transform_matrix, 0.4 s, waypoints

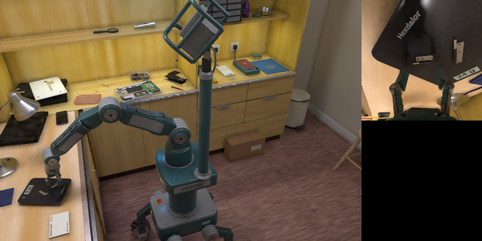R 667 -75 47, 17 -23 -96, 90 44 6, 44. Base. Camera 378 1174 1141, -25 -79 -56, -95 31 -2
matrix: -0.404 0.898 0.175 0.667 0.871 0.436 -0.227 -0.075 -0.280 0.061 -0.958 0.047; gripper: 0.044
base: 0.000 0.000 0.000

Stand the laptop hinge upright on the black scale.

matrix: -0.402 0.904 0.145 0.637 0.873 0.426 -0.236 -0.072 -0.275 0.032 -0.961 0.111
